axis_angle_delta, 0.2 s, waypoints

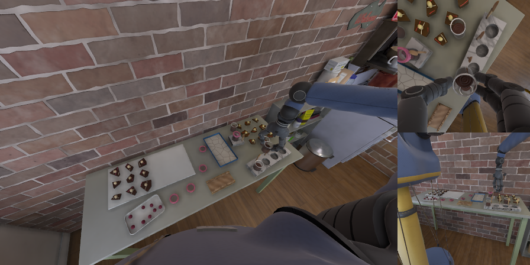R 539 -538 189, 0 0 -100, -77 -64 0, 43, tips 0 -33 176, 15 32 177, -15 33 178. Base. Camera 130 -27 881, 64 -12 -76, -19 -98 -1

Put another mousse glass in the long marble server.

position: -2.6 -2.0 -3.4; rotation: 0.01 0.00 -1.00 13.0; gripper: 2.8; thumb: 0.0 1.2 -0.3; index: 0.0 -0.7 -0.2; middle: 0.0 -1.1 -0.3
